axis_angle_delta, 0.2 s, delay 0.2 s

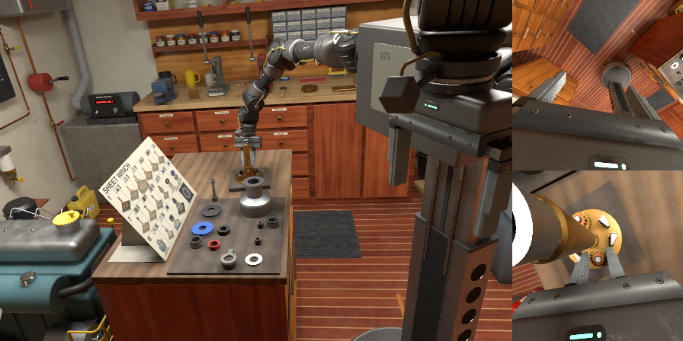R 280 -711 64, 22 30 -93, 80 -60 0, 30. L 466 429 543, 0 0 -100, 0 -100 0, 110. Base. Camera 772 694 771, -31 -84 -44, -92 39 -9

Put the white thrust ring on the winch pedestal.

right position: -0.1 -0.3 2.0; rotation: -0.07 0.89 0.44 0.1; gripper: 3.6
left position: 0.0 0.0 0.0
base: 0.0 0.0 0.0
